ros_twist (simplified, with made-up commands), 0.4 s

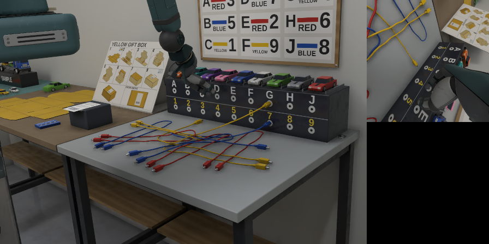R 609 224 121, 66 -34 -67, 12 92 -36, 15, tips 15 26 124, 15 68 126, 6 43 73. Base. Camera -28 -909 407, 41 87 -28, 89 -44 -7

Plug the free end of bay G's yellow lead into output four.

twist: {linear: {x: -0.048, y: 0.132, z: -0.156}, angular: {x: 0.77, y: -0.03, z: -0.42}}
gripper: {position: 0.015}
thumb: {thumb_x: 0.000, thumb_y: 0.000, thumb_z: 0.000}
index: {index_x: 0.000, index_y: 0.000, index_z: 0.000}
middle: {middle_x: 0.000, middle_y: 0.002, middle_z: 0.002}
cmd_vel: {linear: {x: 0.000, y: 0.000}, angular: {z: 0.000}}
